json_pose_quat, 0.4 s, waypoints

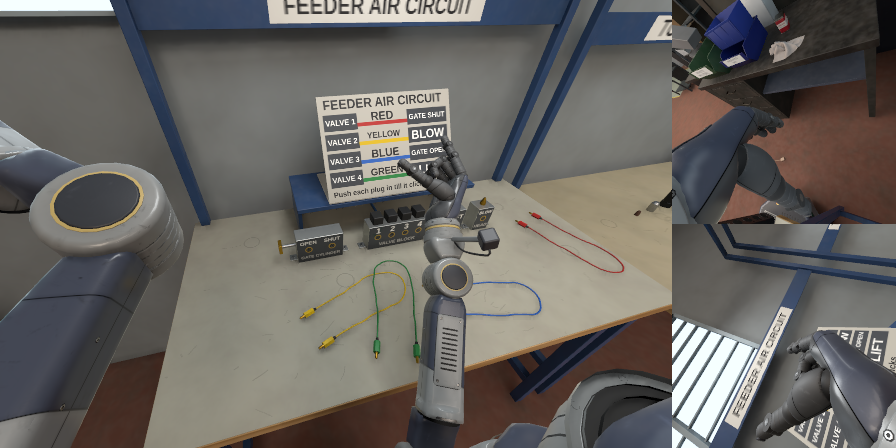R 539 -308 388, 71 38 59, 37 -92 14, 72, tips 15 -12 123, 15 106 124, 6 44 74, -10 40 67, -22 39 60. L 488 449 333, 6 -1 -100, 58 -81 5, 96, tips 15 12 123, 21 -106 124, 4 -106 125, -13 -107 122, -28 -104 102. Base. Camera 117 -21 602, 75 -20 -63, -25 -97 0
{"right": {"position": [0.539, -0.308, 0.388], "rotation": [0.140, -0.428, -0.147, -0.881], "gripper": 0.072, "thumb": [0.015, -0.012, 0.123], "index": [0.015, 0.106, 0.124], "middle": [0.006, 0.044, 0.074], "ring": [-0.010, 0.040, 0.067], "little": [-0.022, 0.039, 0.060]}, "left": {"position": [0.488, 0.449, 0.333], "rotation": [0.015, 0.952, 0.306, 0.029], "gripper": 0.096, "thumb": [0.015, 0.012, 0.123], "index": [0.021, -0.106, 0.124], "middle": [0.004, -0.106, 0.125], "ring": [-0.013, -0.107, 0.122], "little": [-0.028, -0.104, 0.102]}, "base": [0.000, 0.000, 0.000]}

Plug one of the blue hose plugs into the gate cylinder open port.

{"right": {"position": [0.562, -0.291, 0.369], "rotation": [0.127, -0.492, -0.307, -0.804], "index": [0.016, 0.106, 0.124], "middle": [0.006, 0.043, 0.074], "little": [-0.021, 0.039, 0.060]}, "left": {"rotation": [0.015, 0.951, 0.306, 0.030]}}
